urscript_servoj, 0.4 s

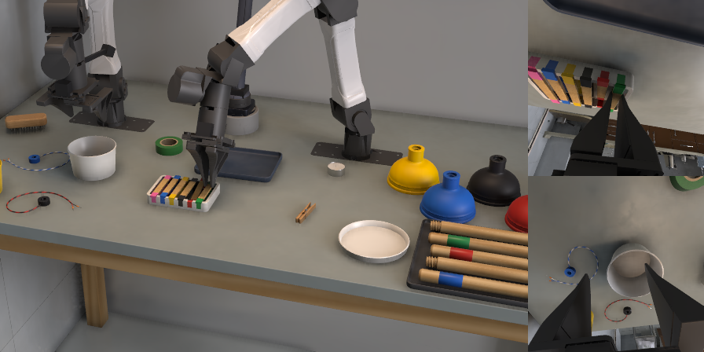R joints 11 -1 108 76 90 12, 267 -250 115, -5 -1 -100, 1 100 -1, 75. L joints 48 12 113 34 112 46, 334 48 33, 50 0 -87, -3 100 -1, 11. Camera 1811 597 890, -85 -25 -47, -28 96 0
servoj([0.1978, -0.0176, 1.8769, 1.3309, 1.5720, 0.2074]) # right
rq_move(0) # right
servoj([0.8372, 0.2168, 1.9665, 0.5918, 1.9552, 0.7954]) # left
rq_move(217) # left

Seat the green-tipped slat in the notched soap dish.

servoj([0.8361, 0.2191, 1.9689, 0.5876, 1.9548, 0.7954]) # left
rq_move(166) # left
